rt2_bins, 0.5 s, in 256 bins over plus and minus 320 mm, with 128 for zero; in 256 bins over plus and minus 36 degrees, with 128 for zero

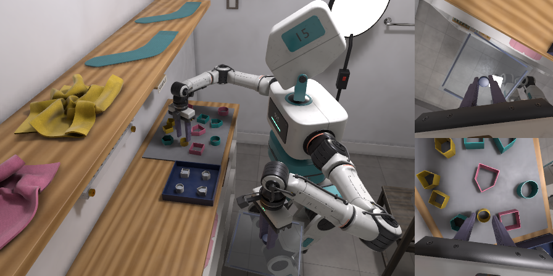R 499 -275 55, 0 -1 -100, -66 75 -1, 49. L 321 440 168, -1 0 -100, 25 -97 0, 29. Base. Camera 567 983 985, -12 -79 -60, -99 17 -3

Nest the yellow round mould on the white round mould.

0 128 128 118 129 127 128 157 128 128 128 128 128 128 217 128 128 128
